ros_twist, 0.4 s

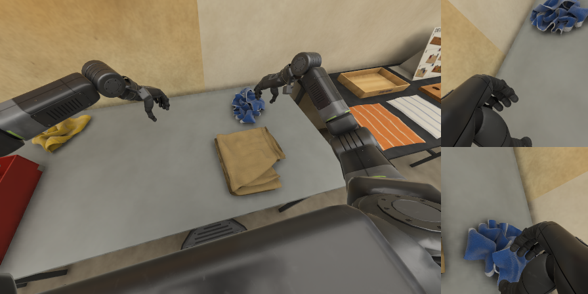R 580 -366 150, 14 -17 -98, 69 72 -3, 46, tips 15 16 124, 21 78 125, 4 77 125, -12 78 121, -28 80 109. L 565 104 183, 0 0 -100, -78 63 0, 58, tips 15 -10 124, 21 -83 125, 4 -83 125, -13 -83 122, -27 -86 109. Base. Head -14 54. Camera 75 -19 595, 54 -14 -83, -25 -97 1

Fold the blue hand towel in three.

right_twist: {linear: {x: 0.071, y: 0.021, z: -0.065}, angular: {x: -0.14, y: -0.16, z: 0.59}}
right_gripper: {position: 0.047}
right_thumb: {thumb_x: 0.000, thumb_y: 0.000, thumb_z: 0.000}
right_index: {index_x: 0.000, index_y: 0.000, index_z: 0.000}
right_middle: {middle_x: 0.000, middle_y: 0.000, middle_z: 0.000}
right_ring: {ring_x: 0.000, ring_y: 0.000, ring_z: 0.000}
right_little: {little_x: 0.000, little_y: 0.000, little_z: 0.000}
left_twist: {linear: {x: 0.000, y: 0.000, z: 0.000}, angular: {x: 0.00, y: 0.00, z: 0.00}}
left_gripper: {position: 0.057}
left_thumb: {thumb_x: 0.000, thumb_y: 0.000, thumb_z: 0.000}
left_index: {index_x: 0.000, index_y: 0.000, index_z: 0.000}
left_middle: {middle_x: 0.000, middle_y: 0.000, middle_z: 0.000}
left_ring: {ring_x: 0.000, ring_y: 0.000, ring_z: 0.000}
left_little: {little_x: 0.000, little_y: 0.000, little_z: 0.000}
cmd_vel: {linear: {x: 0.000, y: 0.000}, angular: {z: 0.000}}
head: {pan: 0.00, tilt: 0.00}
